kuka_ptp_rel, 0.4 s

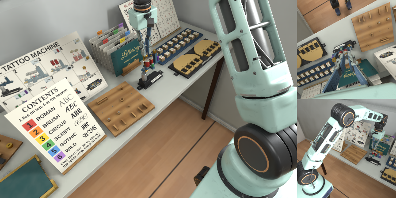R joints 23 40 6 75 -4 65 -7, 586 -199 197, 1 0 -100, 18 98 0, 13. Torso joints 401. Base. Camera 78 279 682, 48 -44 -76, -72 -69 -5

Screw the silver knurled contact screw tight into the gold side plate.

PTP_REL {A1 -6.45, A2 0.15, A3 -10.34, A4 -0.24, A5 7.07, A6 0.27, A7 41.66}
GRIP(0.0)
